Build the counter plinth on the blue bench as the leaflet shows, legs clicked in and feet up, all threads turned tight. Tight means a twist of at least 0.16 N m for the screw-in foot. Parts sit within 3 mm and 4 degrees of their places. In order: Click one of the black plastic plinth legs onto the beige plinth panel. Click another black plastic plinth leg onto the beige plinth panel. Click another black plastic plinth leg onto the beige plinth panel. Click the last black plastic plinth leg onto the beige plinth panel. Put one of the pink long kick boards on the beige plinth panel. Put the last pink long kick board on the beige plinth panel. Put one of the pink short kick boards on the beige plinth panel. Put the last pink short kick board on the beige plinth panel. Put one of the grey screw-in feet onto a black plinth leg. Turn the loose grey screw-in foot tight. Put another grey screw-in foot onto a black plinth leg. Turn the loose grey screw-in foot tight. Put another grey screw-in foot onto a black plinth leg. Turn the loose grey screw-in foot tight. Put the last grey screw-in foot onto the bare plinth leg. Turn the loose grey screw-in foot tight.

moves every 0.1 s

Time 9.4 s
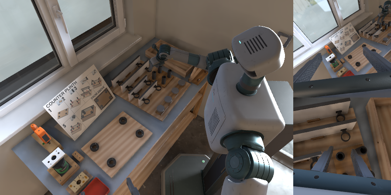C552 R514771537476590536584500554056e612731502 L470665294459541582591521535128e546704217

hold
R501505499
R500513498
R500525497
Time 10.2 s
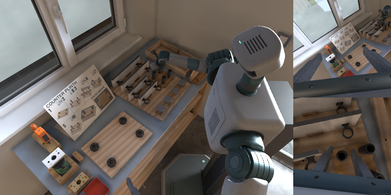C552 R514784537476590536584500554056e612735498 L470665294459541582591521535128e546704217

R501521500
R501513499
R501506500
hold
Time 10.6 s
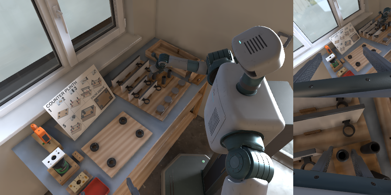C552 R514789537476590536584500554056e613736496 L470665294459541582591521535128e546704217

hold
R501499500500500500460
R501499500500500500460
R501499500500500500460
R501499500500500500469
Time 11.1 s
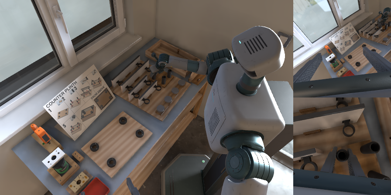C552 R514789537476590536584500554031e613736496 L470665294459541582591521535128e546704217

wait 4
R501493500
R500484500
R500470500
R499456497500499500500
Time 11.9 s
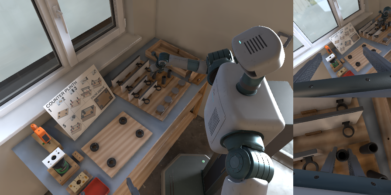C552 R514786537476590537584500554031e613735497 L470665294459541582591521535128e546704217

R494444486500497500500
R486438472500494500500e484477528
R476443455500490500500e477472534
R468454440499486500500e470463541
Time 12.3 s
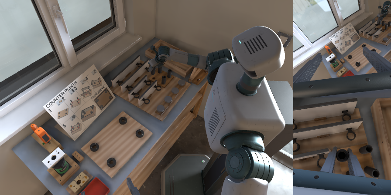C552 R510768530474590536581500559031e609729505 L470665294459541582591521535128e546704217

R464469430499483499500e462470534
R461481424499481499500e455480525
R460490420499480500500e448485518
R460495419499480500500e444496508
